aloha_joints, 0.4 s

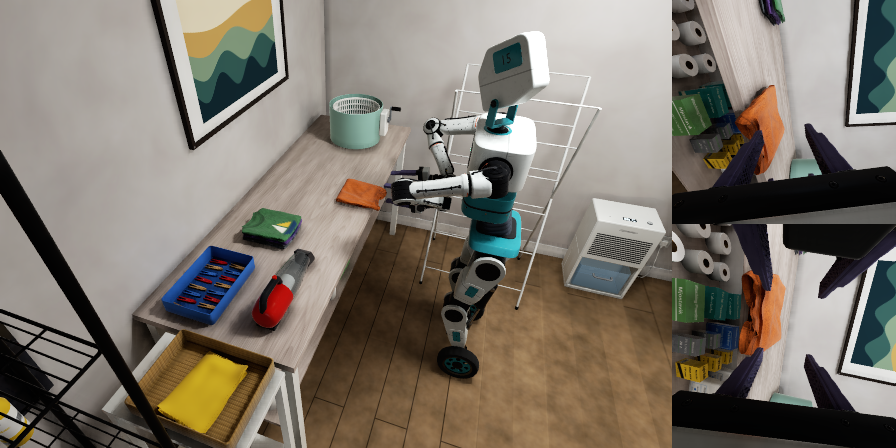R joints 74 18 -130 125 -18 -114 32, 457 -88 89, 98 0 -18, 18 0 98, 70. L joints 79 13 -134 124 -19 -105 37, 457 28 90, 96 -22 -17, 18 0 98, 70. Torso joints 400. Base. Camera 156 1518 1111, 27 -73 -62, -94 -35 0
[1.383, 0.234, -2.347, 2.169, -0.330, -1.828, 0.638, 0.54, 1.289, 0.316, -2.269, 2.190, -0.308, -1.993, 0.564, 0.54, 0.400, 0.000, 0.000, 0.000]

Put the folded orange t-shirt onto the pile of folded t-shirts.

[1.248, 0.274, -2.315, 2.084, -0.461, -1.793, 0.584, 0.54, 1.166, 0.354, -2.246, 2.111, -0.449, -1.941, 0.517, 0.54, 0.399, 0.000, 0.000, 0.000]
